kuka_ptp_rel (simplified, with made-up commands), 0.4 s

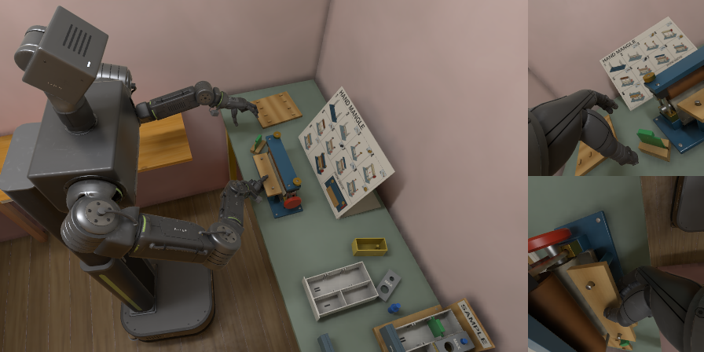R joints 54 5 -110 73 -2 -33 -93, 499 141 933, 74 67 -6, -9 1 -100, 10, tips 13 24 104, 21 47 105, 5 48 105, -8 36 47, -18 35 43. L joints -17 24 20 111 40 -46 1, 455 379 1015, 33 -16 -93, -94 -17 -30, 74, tips 13 4 104, 20 -83 106, 6 -82 105, -8 -34 56, -18 -33 50. Torso joints 928. Base. Camera 353 -565 2050, 11 54 -83, 99 -14 3

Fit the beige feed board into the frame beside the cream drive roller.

R: GRIP(28.5)
R: SET_thumb({thumb_x -0.1, thumb_y -3.6, thumb_z -0.1})
R: SET_index({index_x -0.1, index_y 9.4, index_z -0.4})
R: SET_middle({middle_x 0.1, middle_y 9.3, middle_z -0.4})
R: SET_ring({ring_x 0.1, ring_y -2.0, ring_z 5.8})
R: SET_little({little_x 0.1, little_y -1.6, little_z 4.7})
